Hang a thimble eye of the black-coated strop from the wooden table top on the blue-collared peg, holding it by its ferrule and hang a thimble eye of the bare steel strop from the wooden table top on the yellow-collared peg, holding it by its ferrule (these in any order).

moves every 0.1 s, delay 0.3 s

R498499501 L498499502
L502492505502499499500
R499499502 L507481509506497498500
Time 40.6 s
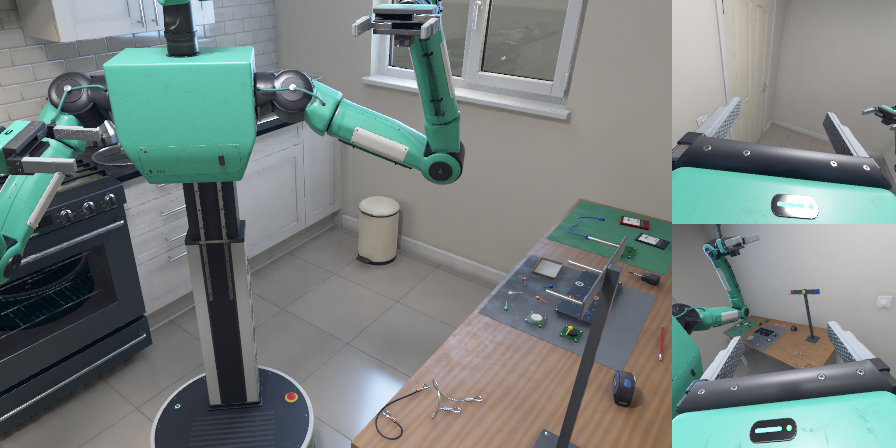C529 R398580457600507506506508400110e315654494 L523537487464507407407503537110e566621557

L511473513511495498500
L513471515515494499500
L510479508516495501500
L505492495517497504500
L498509478515500507500
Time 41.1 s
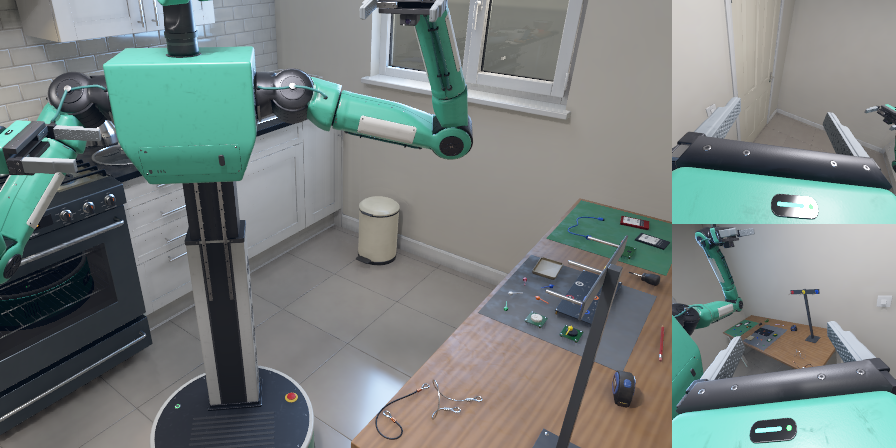C529 R399579457600507506506508400110e315653494 L528528491470522407405500531110e573599569

L491523465512504510500
L486531461509506511500
L485534462507507511497
L484536465505506512500
L484537467503505514493
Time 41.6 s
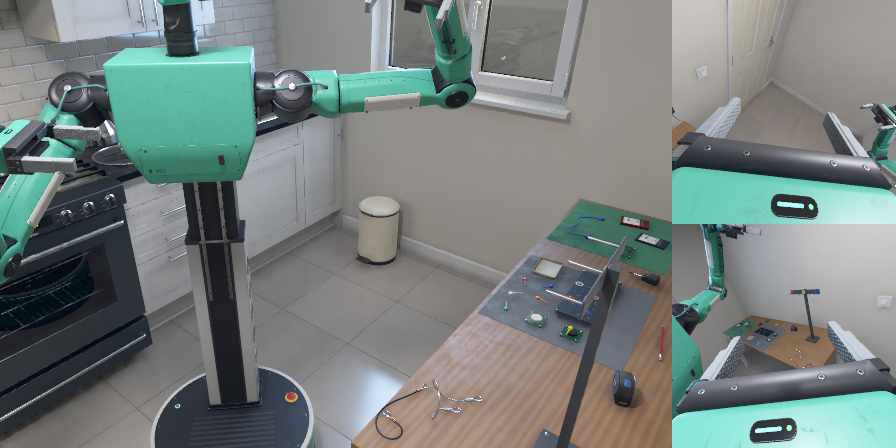C529 R399579457600507506506508401110e315653494 L526534479463541417407478531110e573579582

L485538469502504515500
L488539470501503515495
L492541471500501516500
L495543472500498517494
L499544474500496517500
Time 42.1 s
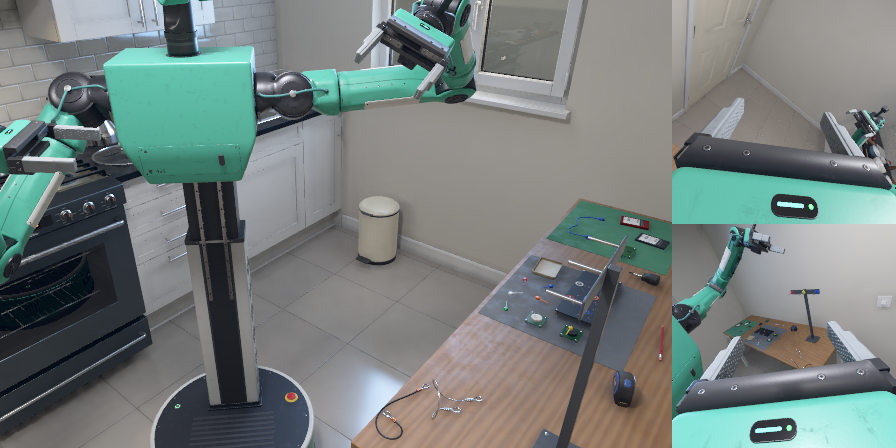C529 R399579457600507506506508400110e315653494 L520555459446535424419453536097e573578581

L504543477499493516495
L509544480499490515500
L513544483500489515495e500510499
L517542486501487513500e500504498
Re500500500 L520542489502486510500e500512500
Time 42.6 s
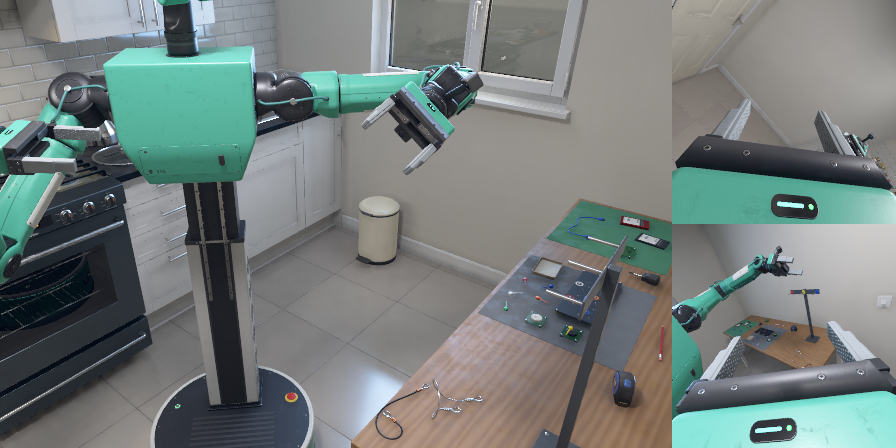C529 R399579457600507506506508400110e314653494 L522580444445517418435430529086e574585579

Re500500500 L521541492503486508494e500518500
L524544494503485508500
L526546497504484507495
L527546500505483506500
L529544503505483504495
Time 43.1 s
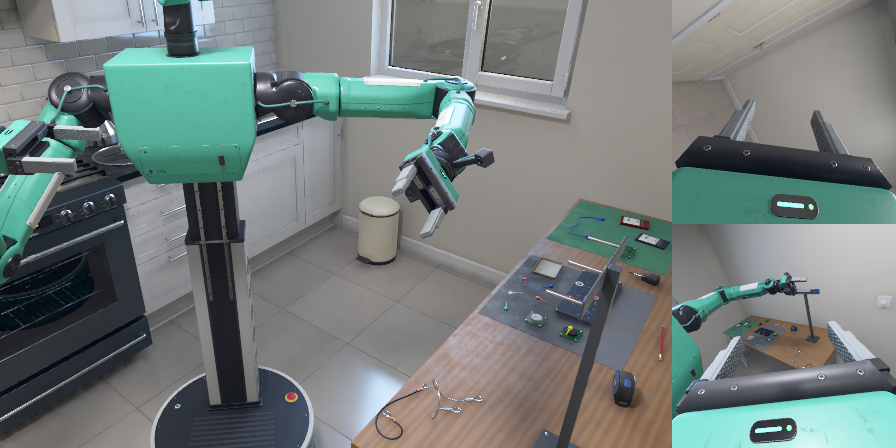C529 R399579457600507506506508400110e314653494 L534604436465511407445417511075e574592579

L529547507507483503500
L530549510508483503494
L530549512509483502500
L529549514510484501495
L527548516510485501500
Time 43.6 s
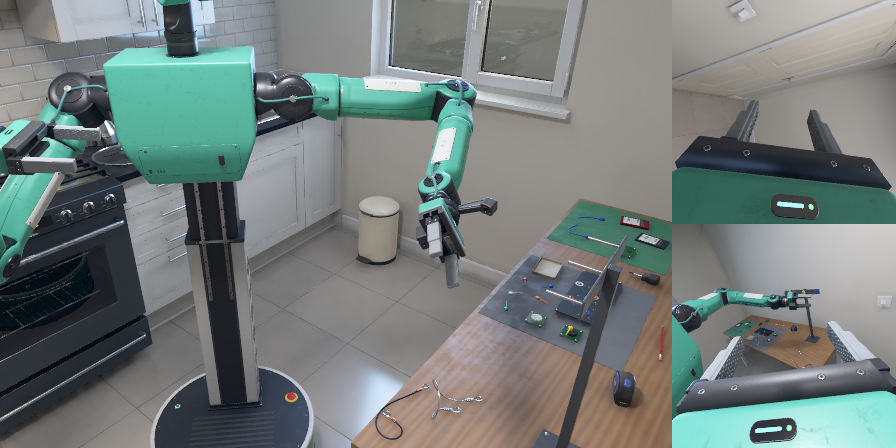C529 R398579457600507506506508400110e314653494 L550630437495520402454413484059e574593578

L526548518511485500495
L525547520512485500500
L523547523512485500495
L521547525513486500500
L520545526514487499494
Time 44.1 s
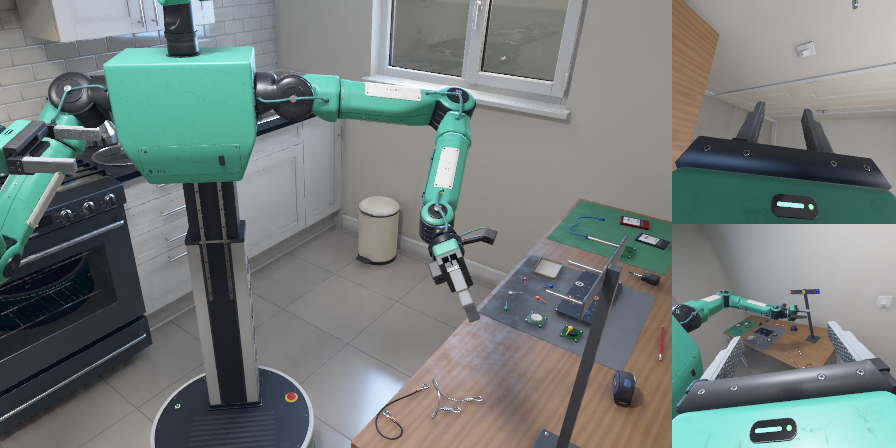C529 R399579457600507506506508400110e314653494 L566657445522539411464418455049e573598578

L518543526514488499500
L516543528515488500495
L514541528515489500500
L512540529516490501500
L510539530517490501500
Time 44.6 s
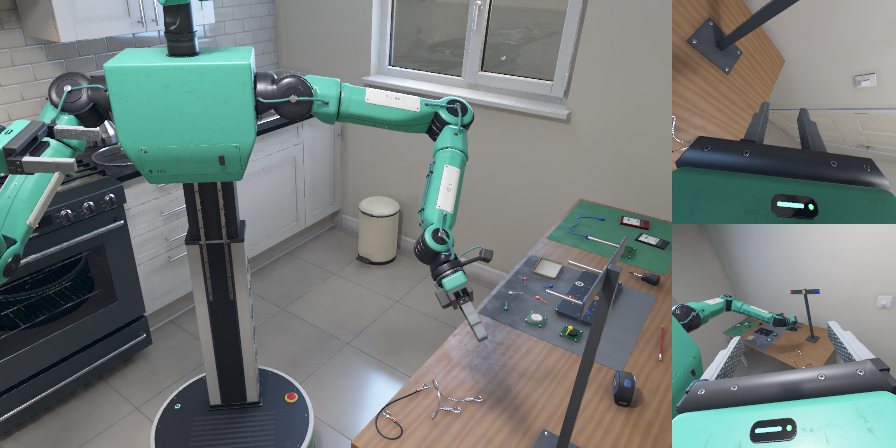C529 R399579457600507506506508400110e314653494 L577683459541560432478434428033e572605576

L509538529517491501500
L506536528517492502500
L504535526517492503497
L502534524517493504500
L501533521517493504500
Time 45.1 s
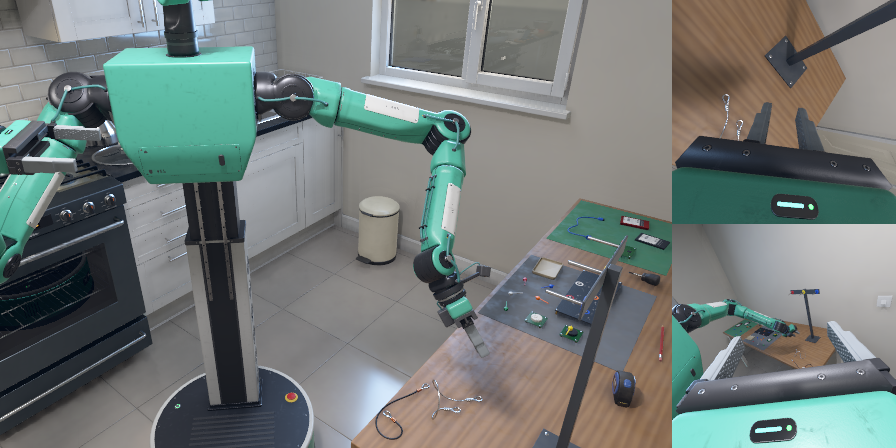C529 R399579457600507506506508400110e314653494 L583707476549580465495462408033e570613574

L499533517516494505500
L497536511515495507500
L496541502514495507500
L495542496511496506500
L494535495506498504500
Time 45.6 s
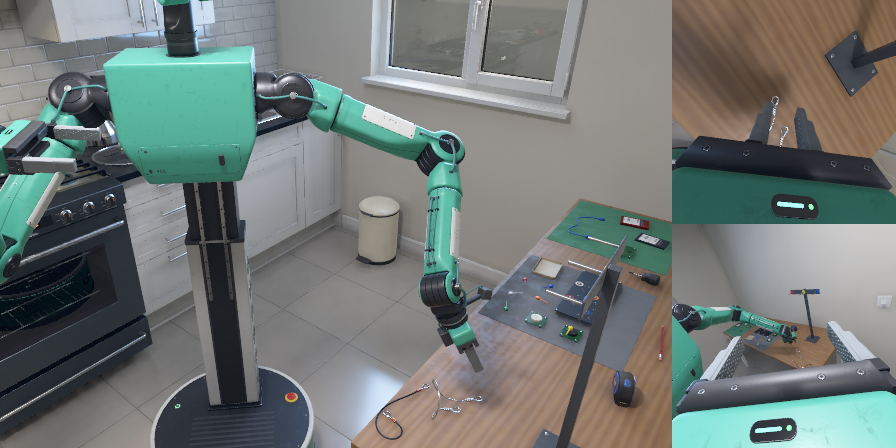C529 R399579457600507506506508400110e314653494 L583725485543590493507489401030e566626567

L496523497
L498509500
L499501501
hold
hold
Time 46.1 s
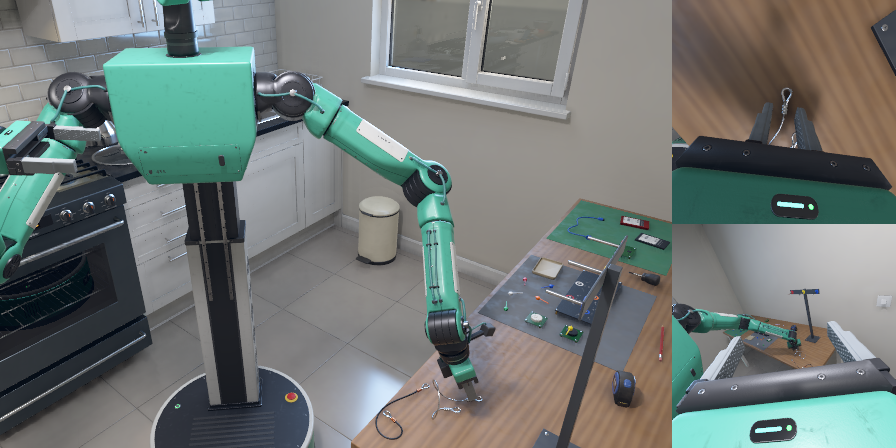C529 R399579457600507506506508401110e314653494 L582741483537593505511501401030e558639558

hold
hold
L499497501
hold
hold
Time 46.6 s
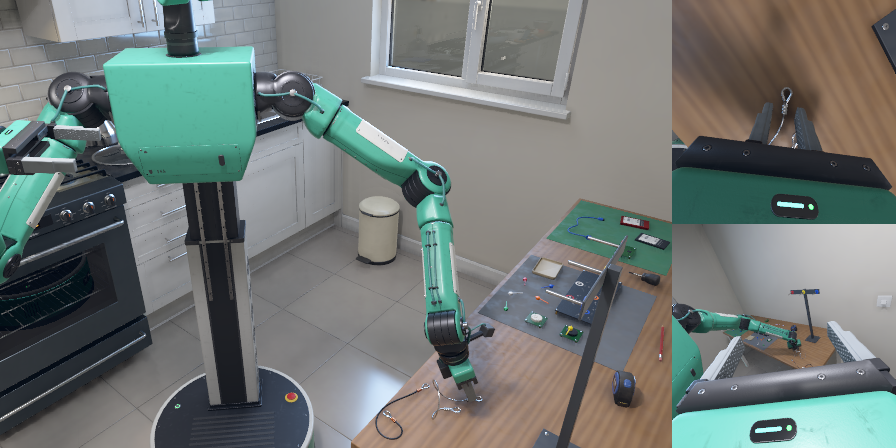C529 R399579457600507506506508400110e314653494 L582741482537593505511500401030e558639558

L498498501
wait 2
L501500501
L502502501500499500500
L502503501500498500500
L502503500500498499500
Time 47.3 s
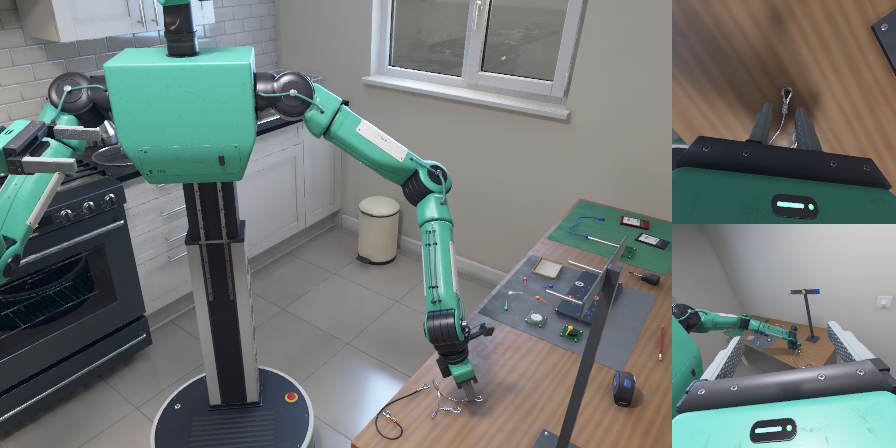C529 R399579457600507506506508400110e314653494 L582741483537593504511500401030e558639558

L502503500500498499500
L500504501
L499504500
L498504500
L499503501
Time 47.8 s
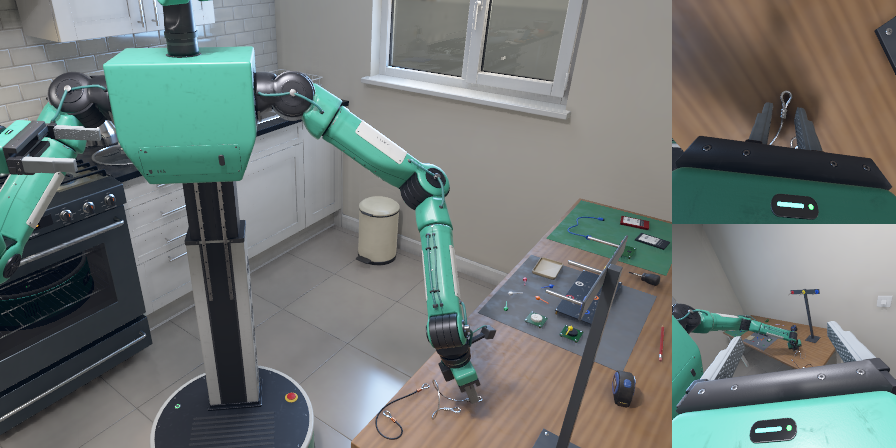C529 R399579457600507506506508400110e314653494 L583743483538593506515500401030e556641556

L499503501
L498504500
L498504500
L499499501
hold
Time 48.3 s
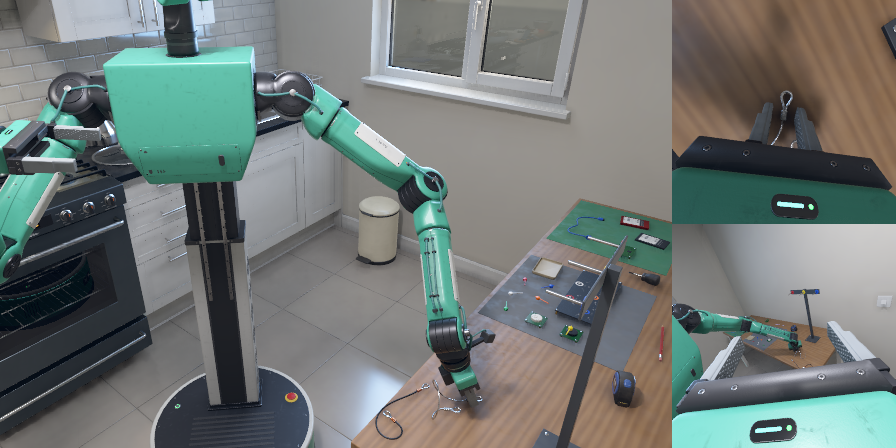C529 R399579457600507506506508400110e314653494 L583746482537593506515500401030e555642555

hold
hold
hold
hold
L499499501500500500470
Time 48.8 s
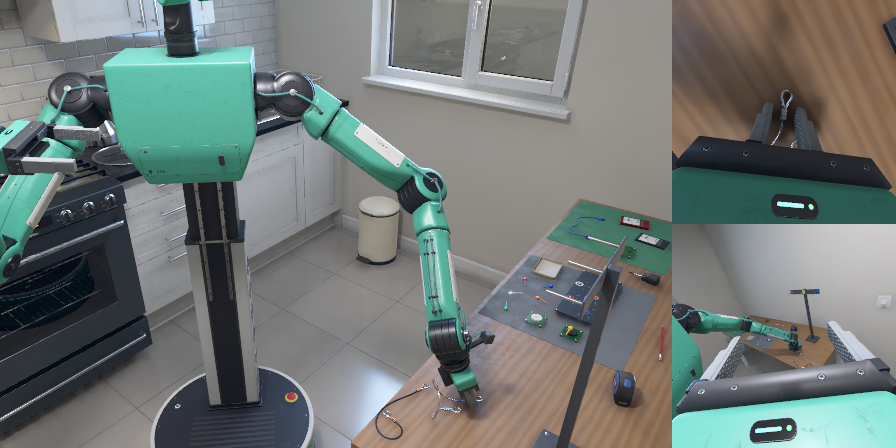C529 R398579457600507506506508400110e314653494 L583746482538593506515500401030e555642555

hold
L499498501
L499498501
hold
hold
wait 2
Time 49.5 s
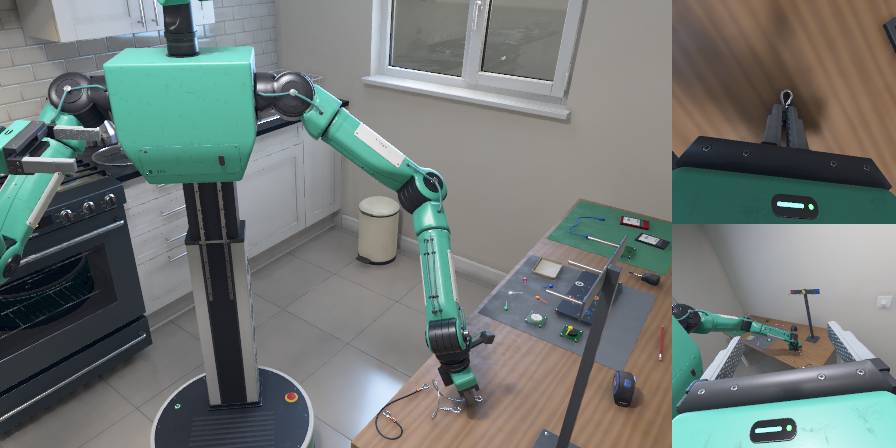C529 R399579457600507506506508400110e314653494 L583746482537593506515500401007e555642555

L499490501
L500480500499501499500
L503471499496503493500
L505466498494506488500
L506464497493507485500
L507465496493507485500
L508465495493507485500
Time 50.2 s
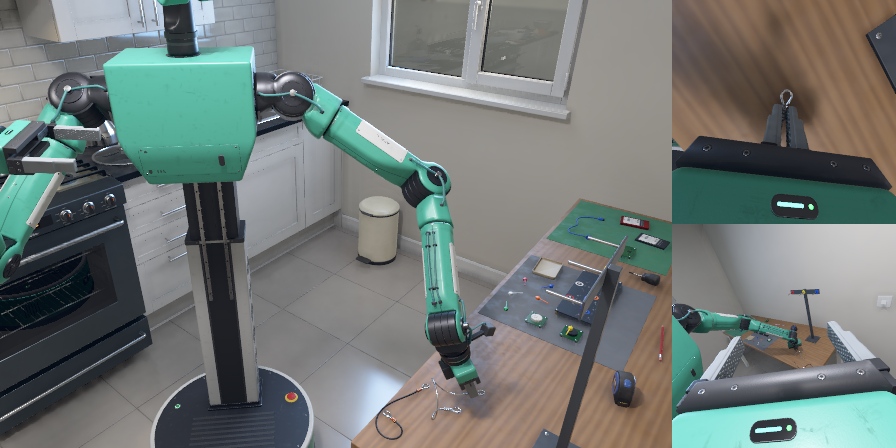C529 R399579457600507506506508400110e314653494 L584735481546589499509494401007e560636560

L509464494492507485500
L508464494492507485500
L508464494493507484500
L508464493493506484500
L508463493493506484500
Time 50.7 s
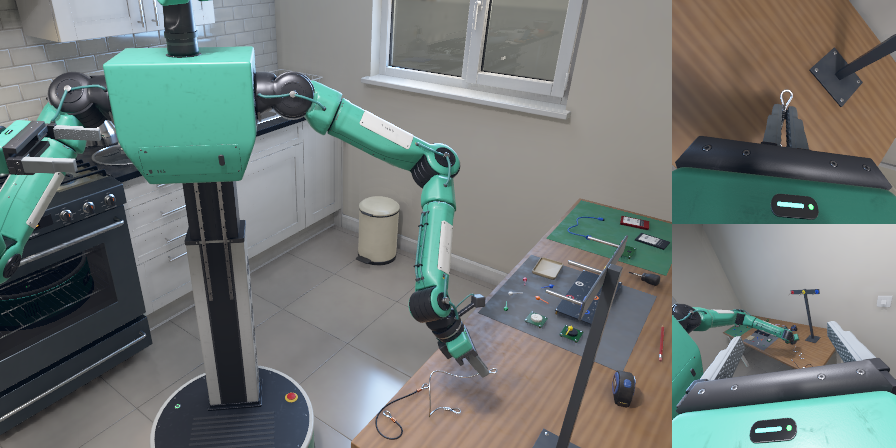C529 R399579457600507506506508401110e314653494 L589718479566573482494481402007e565627566

L508463492493506484500
L507463491493506484500
L506463490493506484500
L505463489493506483500
L505462488493506483500
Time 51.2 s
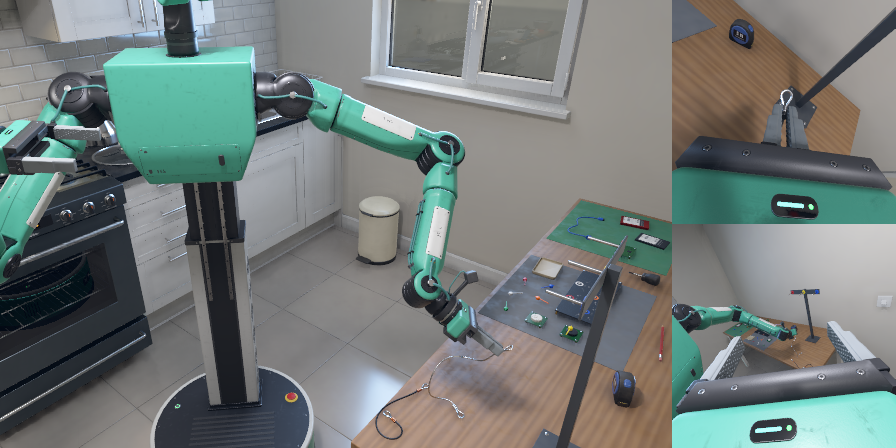C529 R399579457600507506506508400110e314653494 L593699474581547466476474407007e568622569

L504462488493506483500
L502462487494505483500
L500462486494505483500
L498462485494506483500
L497463484494506483500
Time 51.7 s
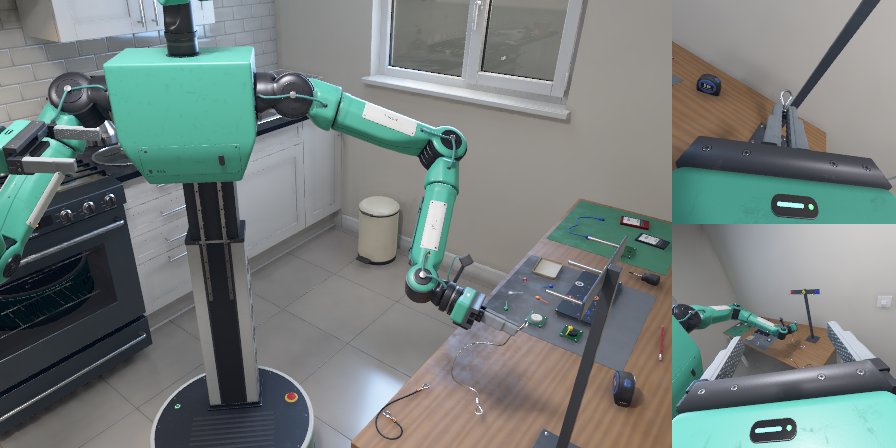C529 R399579457600507506506508400110e314653494 L596679467586516452457473414007e568620569

L497463484494505483500
L496465484495505484500
L497470487497504488500
L499477491498503493500
L499486496
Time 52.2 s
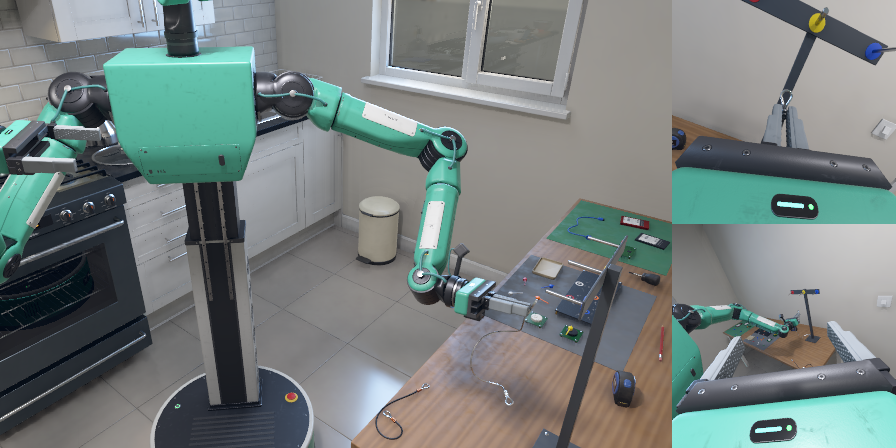C529 R399579457600507506506508400110e314653494 L596659458581484444442481421007e568620567

hold
hold
hold
hold
hold
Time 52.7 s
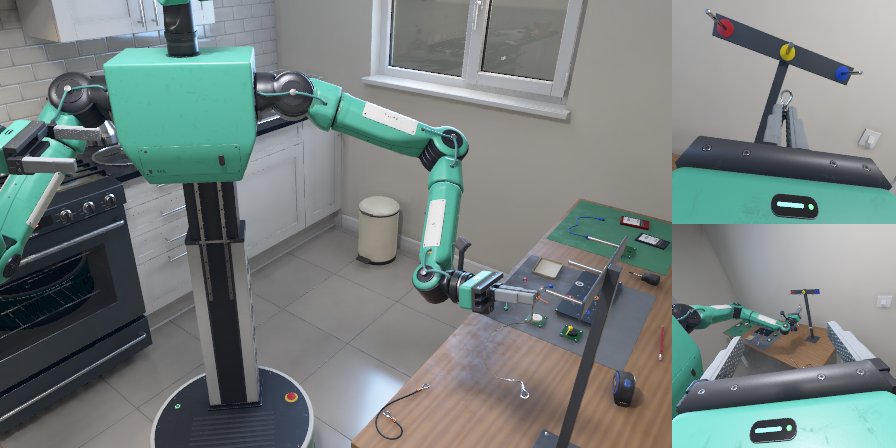C529 R399579457600507506506508400110e314653494 L596651455577475441437485424007e568619566

hold
L498498502
hold
hold
hold
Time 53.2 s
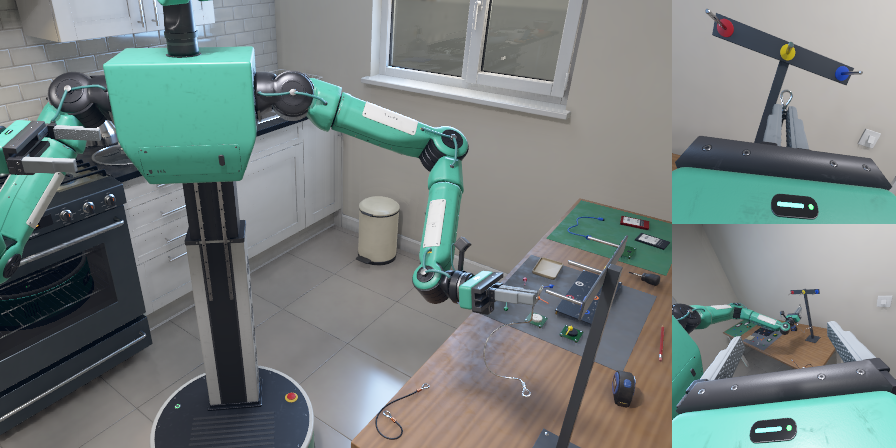C529 R399579457600507506506508400110e314653494 L596652455577475441437485424007e568619566

hold
hold
hold
hold
hold
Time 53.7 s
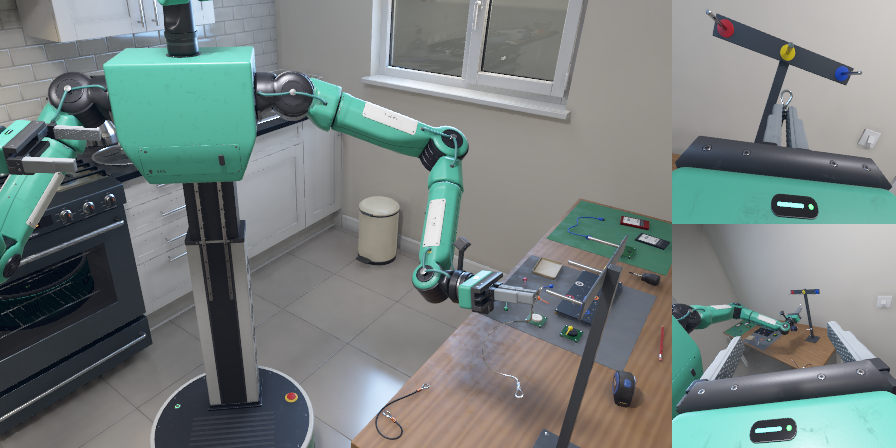C529 R399579457600507506506508400110e314653494 L596651455577475441437485424007e568619566

hold
hold
hold
hold
hold
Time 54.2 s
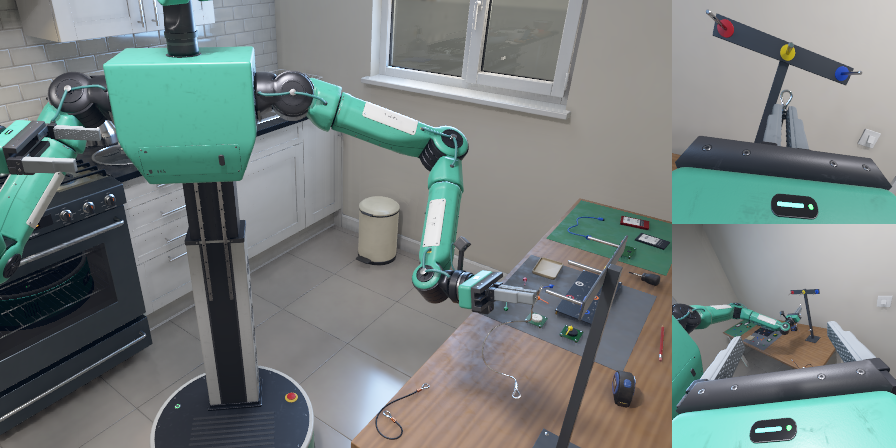C529 R399579457600507506506508400110e314653494 L596651455577475441437485424007e568619566

hold
hold
hold
hold
hold
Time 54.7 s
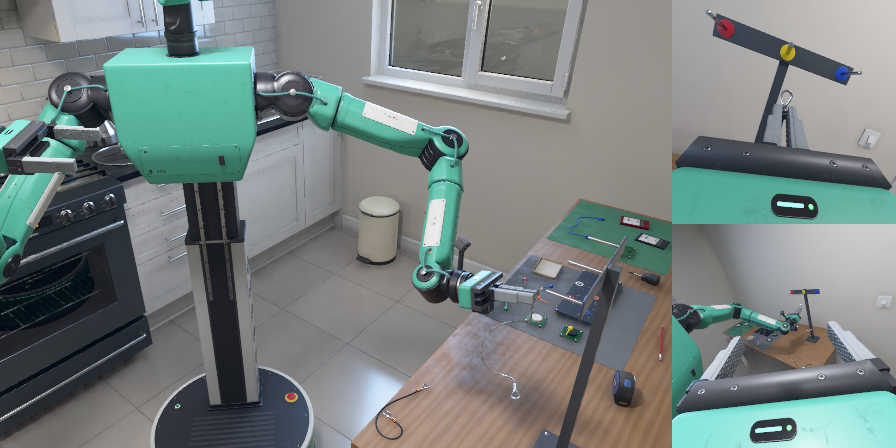C529 R399579457600507506506508400110e314653494 L596651455577475441437485424007e568619566

hold
L502487502
L506475502
L510467501
L511465501
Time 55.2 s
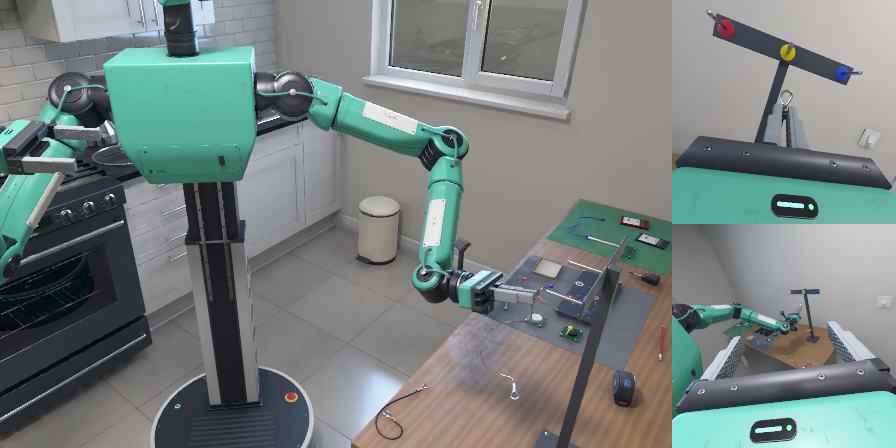C529 R399579457600507506506508400110e314653494 L596651455577475441437485424007e569618567

L510471500
L507480499
L503490500
hold
hold
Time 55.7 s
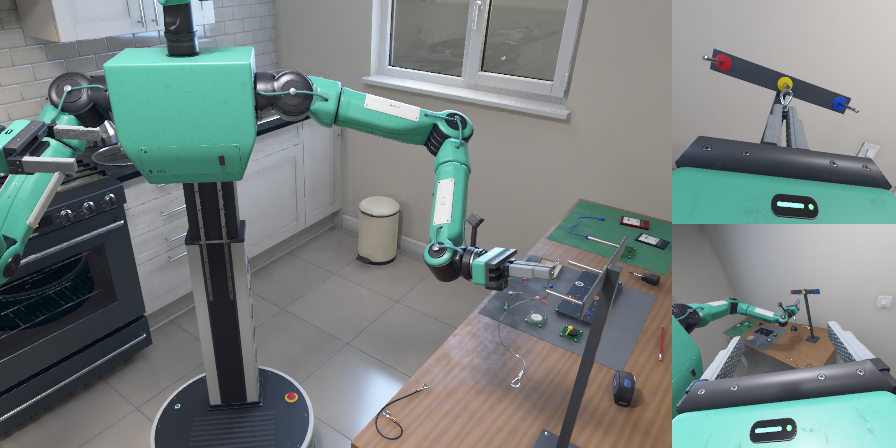C529 R399579457600507506506508400110e314653494 L601636455577476441437485424007e572608570

hold
hold
hold
hold
hold
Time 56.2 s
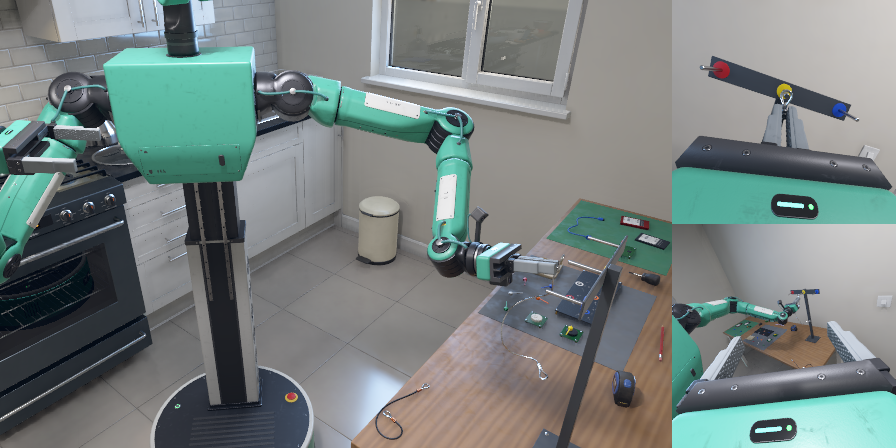C529 R399579457600507506506508400110e314653494 L602634454577475441437485424007e572608570

hold
hold
hold
hold
hold
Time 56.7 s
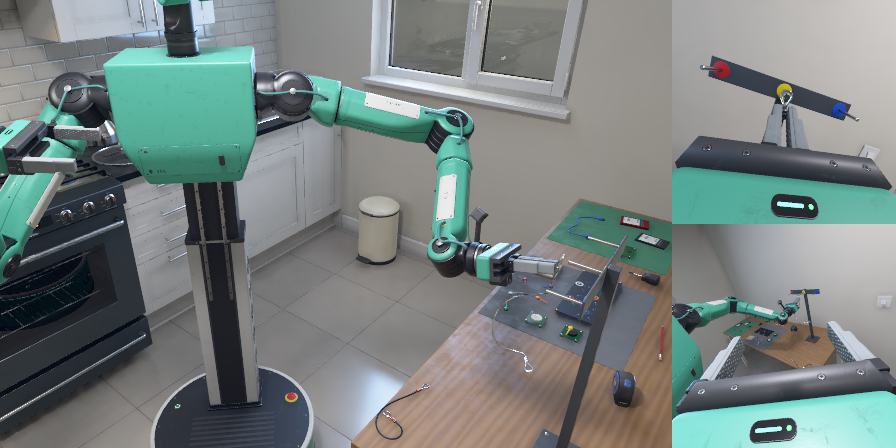C529 R399579457600507506506508400110e314653494 L602634454577475441437485424007e572608570

hold
L499498501
L500499499
L501499497
L502499496
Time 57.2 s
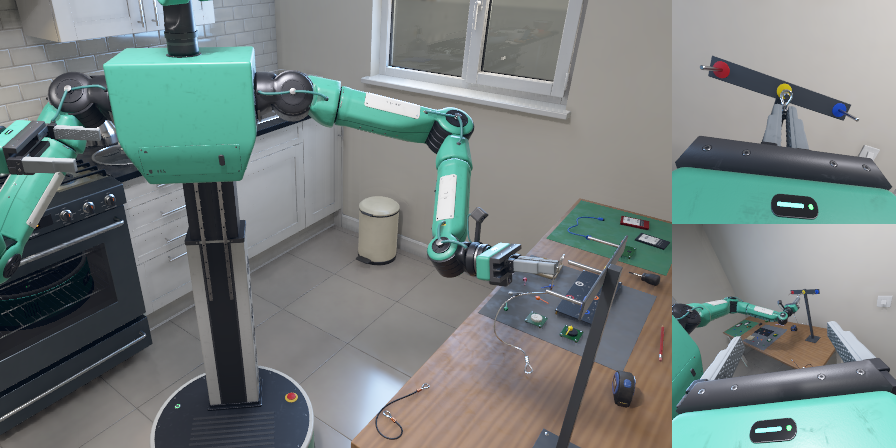C529 R399579457600507506506508400110e314653494 L602634454577475441437485424007e572608570

L503499497
L503498498
L503498498e499502495
L503498498e499502494
L503498498e499503495
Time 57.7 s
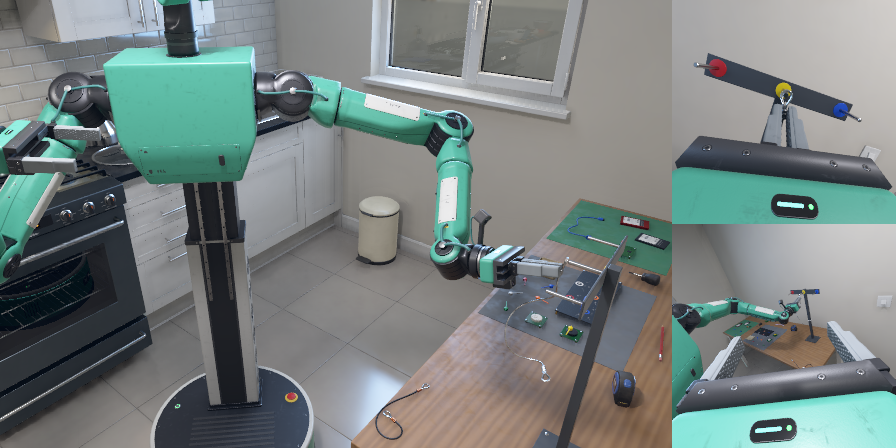C529 R399579457600507506506508400110e314653494 L604635452577475441437485424007e571610569

L503499498e499504495
L503499498
L502498498
L502498497
L503498497
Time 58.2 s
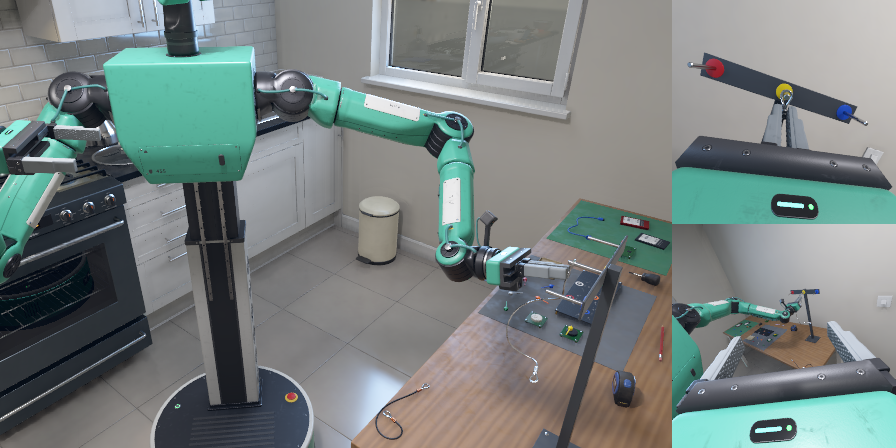C529 R399579457600507506506508400110e314653494 L607635450577475441437485424007e571610567

L503498498
L503498498
L503498498
L503498498
L503499498
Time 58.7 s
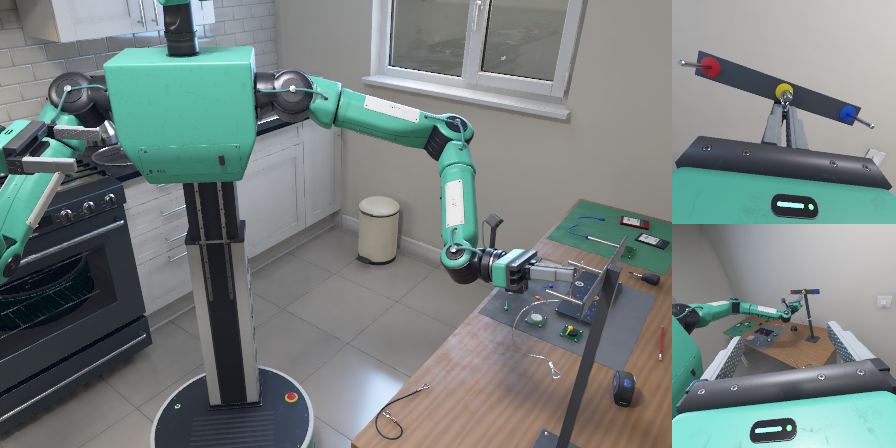C529 R399579457600507506506508400110e314653494 L609635448577475441437485424007e571611566

L503499497
L502498498
hold
hold
hold
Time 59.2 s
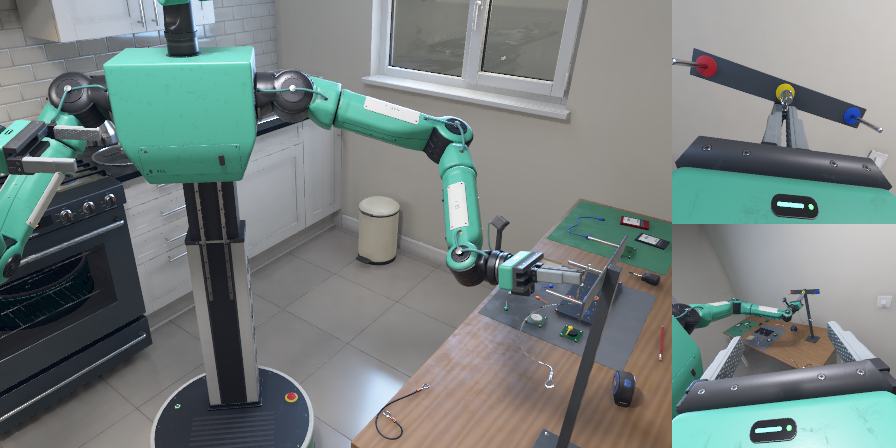C529 R399579457600507506506508400110e314653494 L611635446577475441437485424007e570612565

hold
hold
hold
hold
hold
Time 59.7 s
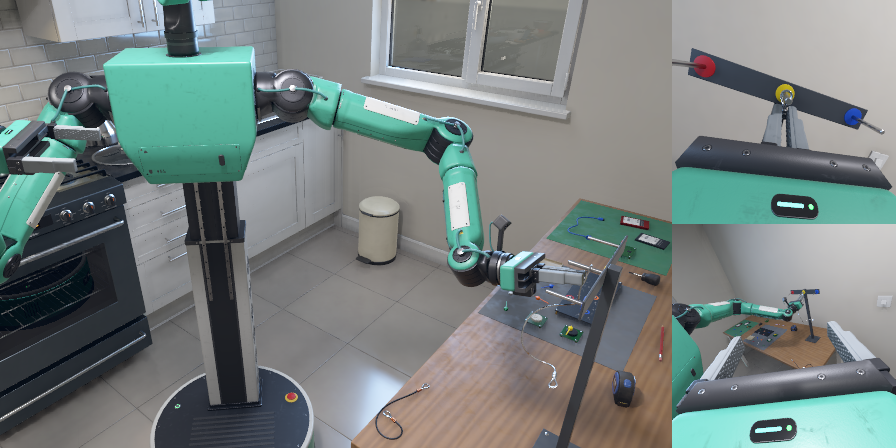C529 R399579457600507506506508400110e314653494 L611635446577475441437485424007e570612565

hold
hold
hold
hold
hold
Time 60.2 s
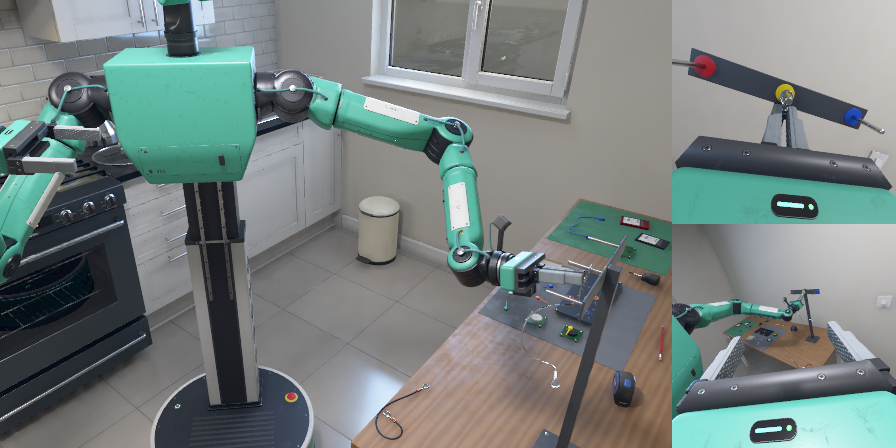C529 R399579457600507506506508400110e314653494 L611635446577475441437485424007e570612565

hold
L498498501500500500523
hold
hold
L499499502
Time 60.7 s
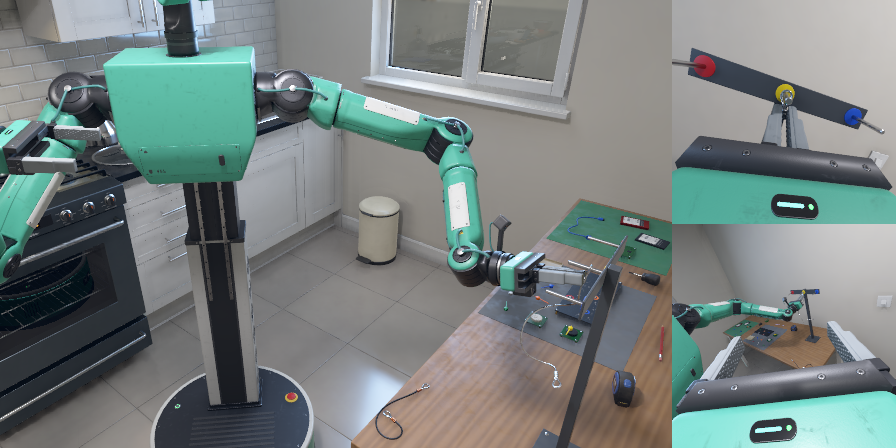C529 R399579457600507506506508400110e314653494 L611635446577475441437485424008e570612565

hold
hold
hold
hold
hold
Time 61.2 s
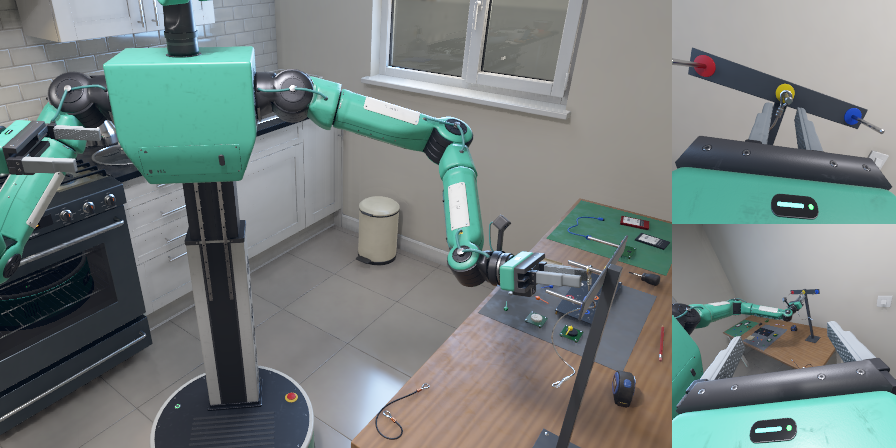C529 R399579457600507506506508400110e314653494 L611635446577475441437485424030e570612565

hold
hold
hold
hold
hold
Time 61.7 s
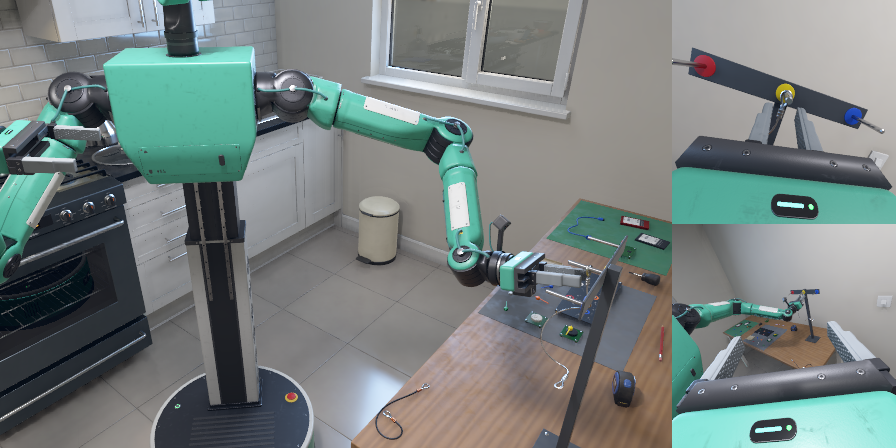C529 R399579457600507506506508400110e314653494 L611635446577475441437485424030e570612565

hold
hold
hold
hold
hold
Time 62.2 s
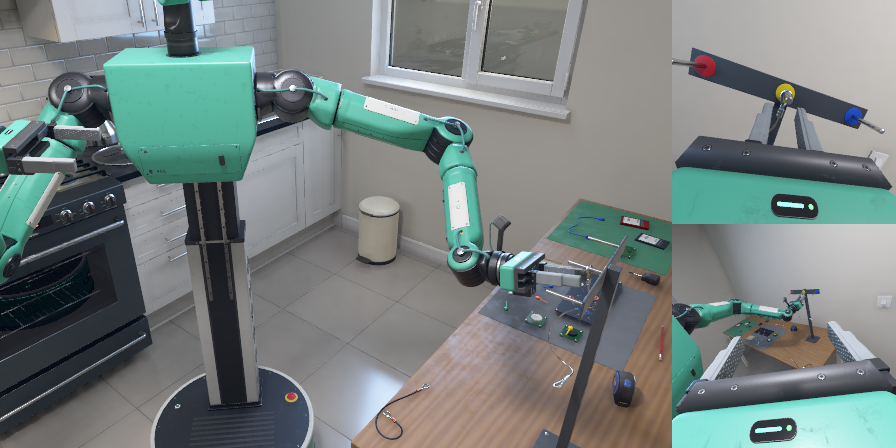C529 R399579457600507506506508400110e314653494 L611635446577475441437485424030e570612565

hold
hold
hold
hold
hold
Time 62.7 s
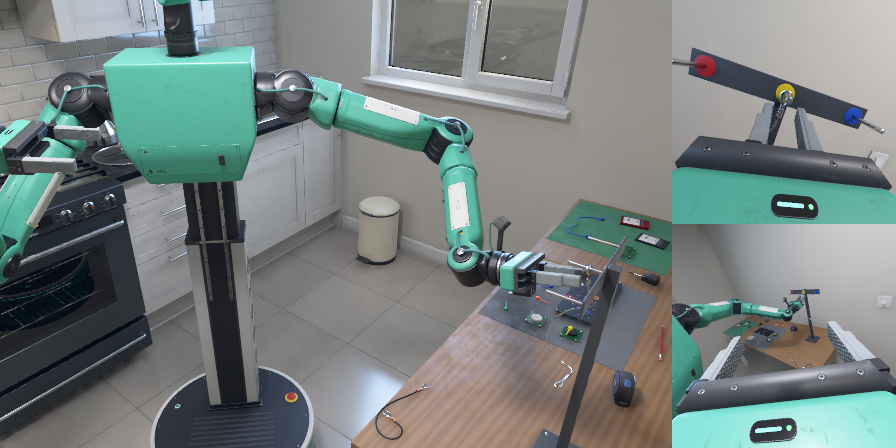C529 R399579457600507506506508400110e314653494 L611635446577475441437485424030e570612565

hold
hold
hold
hold
L492499507
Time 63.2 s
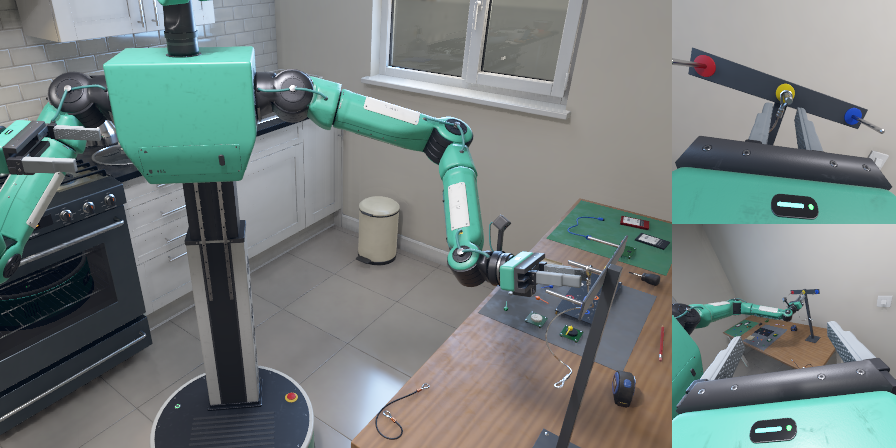C529 R399579457600507506506508400110e314653494 L611635446577475441437485424030e570612565

L484502513500499500500
L474509521500497502500
L468516527499494505500
L467524528500491508500
L470531525500488511500
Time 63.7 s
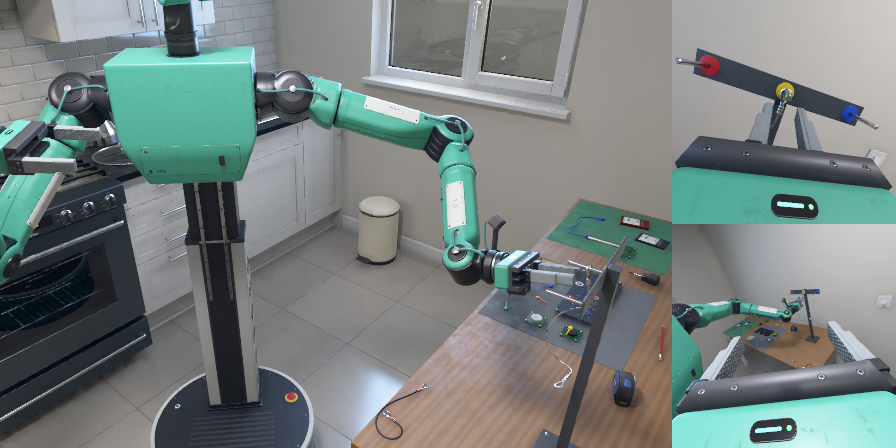C529 R399579457600507506506508400110e314653494 L607636450578476442438484423030e571611567

L473537521500487512500
L476541518501487512500
L478543516501487512500
L480543514501487513500e486530486
L481544513502487513500e485529485
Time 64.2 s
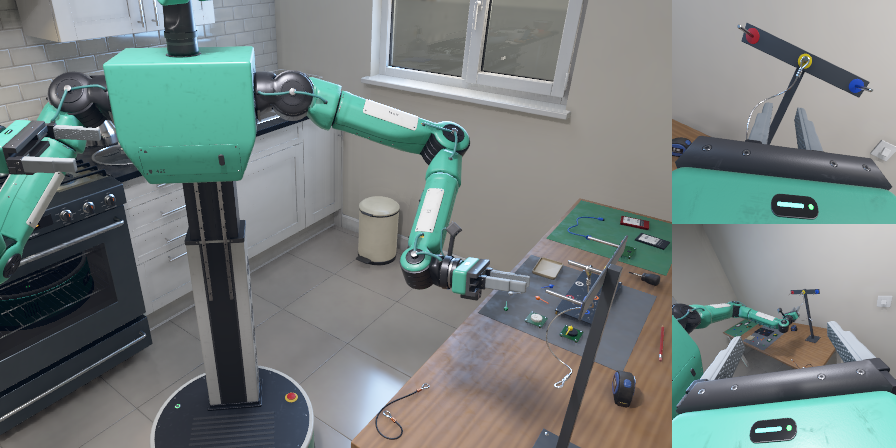C529 R399579457600507506506508400110e314653494 L591653463590492458457475413030e568621566

L482544511502487512500e483530485
L482544510502487512500
L483543510503487512500
L482542510503487512500
L481541510503487512500
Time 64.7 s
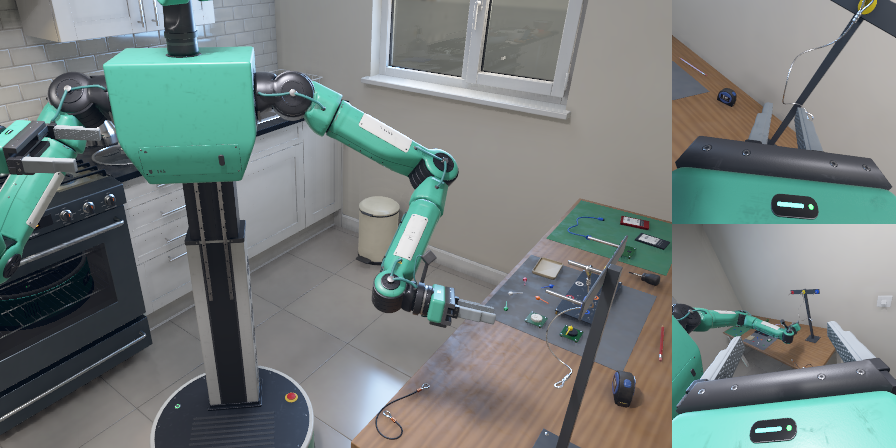C529 R399579457600507506506508400110e314653494 L581678469597515481486471405030e559637559

L481540510503487511500
L480539510503486511500
L478537511504486511500
L476535512504487511500
L475534513504487511500
